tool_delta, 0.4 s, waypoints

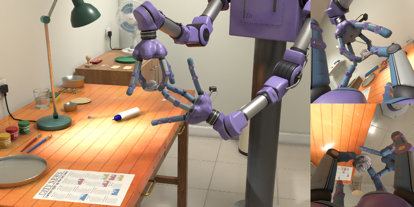R -13 433 1600, 7 99 -8, 74 -11 -67, 58, tips 0 -39 179, 117 0 177, 0 39 178, -124 0 174. L 47 448 1587, -85 -48 21, 21 4 98, 75, tips 0 47 179, 143 0 160, 0 -47 179, -144 0 160. Camera 681, 0 30 95, 100 1 0

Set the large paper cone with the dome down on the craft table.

R509467539503501500485t500505498i500500500m500493497r495500496 L519499467t500500500i504500496m500499500r497500497
